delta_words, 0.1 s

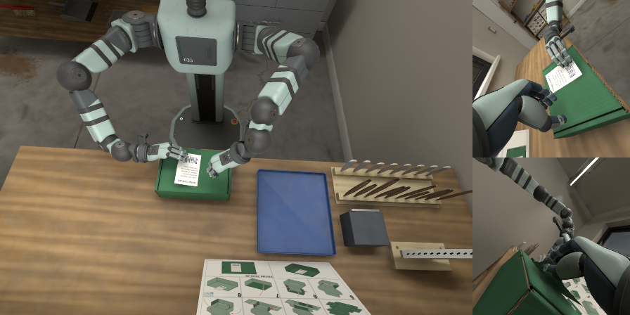R -125 765 348, 83 56 -4, 56 -83 -4, 0, tips 12 35 104, 17 44 105, 3 43 106, -11 43 101. L 6 718 288, 4 100 5, 96 -5 27, 30, tips 12 -18 104, 18 -61 105, 3 -61 105, -10 -61 102. Base. Camera 1687, 7 91 41, 100 -7 0

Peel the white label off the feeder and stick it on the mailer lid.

R right 1 away 1 ccw 1t500509497i500494498m500497498r500500500 L left 40 down 2 near 4 tipaway 2 cw 5 tipright 1 open 1t500500500i500500500m500500500r500500500 B500500500
